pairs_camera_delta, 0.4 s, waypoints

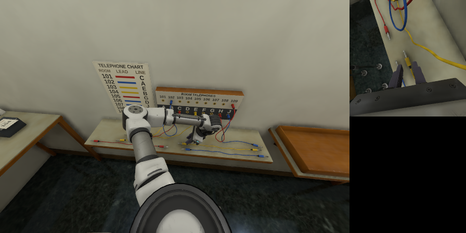R 83 145 725, -48 51 72, 26 -70 67, 26. Base. Camera 682, 0 -70 -71

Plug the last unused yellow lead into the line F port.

position x=-13 y=+31 z=+35 rotation rx=+0.0 ry=+0.7 rz=+0.7 | base forward=+0 left=+0 turn_left=+0.0
